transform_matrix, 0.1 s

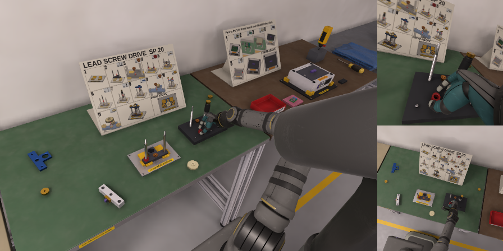R 548 -224 35, 23 41 -88, 87 -49 0, 14, tips 13 21 104, 13 59 105, 5 37 62. Base. Camera -50 362 788, 57 -49 -66, -59 -80 9
matrix: 0.437 0.870 0.227 0.548 0.769 -0.493 0.407 -0.224 0.466 -0.003 -0.885 0.035; gripper: 0.014; thumb: 0.013 0.021 0.104; index: 0.013 0.059 0.105; middle: 0.005 0.037 0.062
base: 0.000 0.000 0.000

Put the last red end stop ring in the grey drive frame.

matrix: 0.438 0.870 0.228 0.548 0.769 -0.494 0.406 -0.224 0.466 -0.002 -0.885 0.030; gripper: 0.009; thumb: 0.013 0.024 0.104; index: 0.013 0.055 0.105
